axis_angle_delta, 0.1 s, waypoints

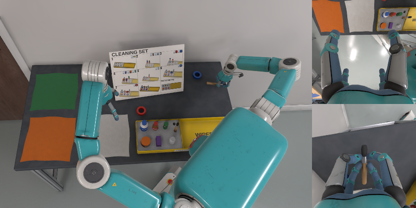R 292 -563 853, 0 1 -100, 13 99 1, 16, tips 0 -13 122, 15 0 122, 0 16 122, -14 0 122. L 491 174 1302, 0 0 -100, 0 -100 0, 126, tips 0 73 123, 73 0 123, 0 -73 123, -73 0 123. Base. Camera 87 436 2167, 27 -41 -87, -75 -66 8

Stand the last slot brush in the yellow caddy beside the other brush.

right position: 0.4 0.3 2.0; rotation: -0.65 -0.30 0.70 9.0; gripper: 0.1; thumb: 0.0 1.4 -0.8; index: -2.0 0.0 -1.2; middle: 0.0 -2.1 -1.2; ring: 2.1 0.0 -1.3
left position: 0.0 0.0 -0.1
base: 0.0 0.0 0.0
